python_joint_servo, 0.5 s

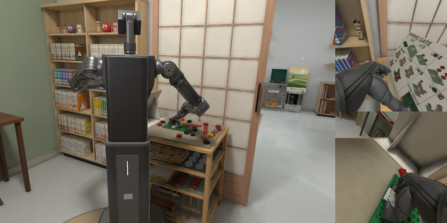R joints 4 43 -17 87 75 -59 -62, 434 -291 23, 0 0 -100, 49 87 0, 16, tips 14 19 91, 14 58 91, 5 38 53, -8 36 47, -18 35 42. L joints 58 37 -61 71 101 -58 6, 587 118 218, -38 -53 -76, -88 45 13, 81, tips 13 10 103, 18 -89 104, 3 -90 105, -11 -90 102, -24 -88 86. Torso joints 772. Base. Camera -1167 -127 578, 96 -7 -25, -6 -100 3
right.servo_j([0.068, 0.750, -0.294, 1.524, 1.314, -1.033, -1.079])
right.gripper.move(0.016)
right.move_thumb(0.014, 0.019, 0.091)
right.move_index(0.014, 0.058, 0.091)
right.move_middle(0.005, 0.038, 0.053)
right.move_ring(-0.008, 0.036, 0.047)
right.move_little(-0.018, 0.035, 0.042)
left.servo_j([1.014, 0.645, -1.057, 1.233, 1.756, -1.017, 0.101])
left.gripper.move(0.081)
left.move_thumb(0.013, 0.010, 0.103)
left.move_index(0.018, -0.089, 0.104)
left.move_middle(0.003, -0.090, 0.105)
left.move_ring(-0.011, -0.090, 0.102)
left.move_little(-0.024, -0.088, 0.086)
torso.move(0.772)
base.move(0.000, 0.000, 0.000)

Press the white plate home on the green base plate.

right.servo_j([0.079, 0.741, -0.299, 1.503, 1.314, -1.032, -1.091])
right.gripper.move(0.001)
right.move_thumb(0.014, 0.031, 0.086)
right.move_index(0.016, 0.047, 0.087)
right.move_middle(0.005, 0.037, 0.053)
